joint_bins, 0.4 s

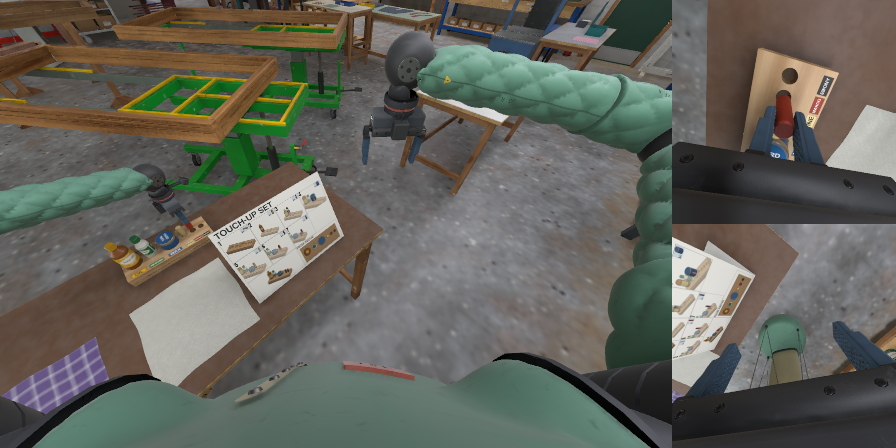R joints 88 50 -80 125 -86 98 -105, 621 -160 1289, 0 0 -100, 0 -100 0, 110. L joints 75 69 -99 93 83 -67 -20, 727 570 955, 0 0 -100, -72 -70 0, 21. Torso joints 887. Base. Head -3 52. Camera 140 -1 1639, 61 -3 -79, -5 -100 0

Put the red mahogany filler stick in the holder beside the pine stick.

128 128 128 128 128 128 128 255 126 137 129 132 128 130 123 37 128 128 128 128 128 128
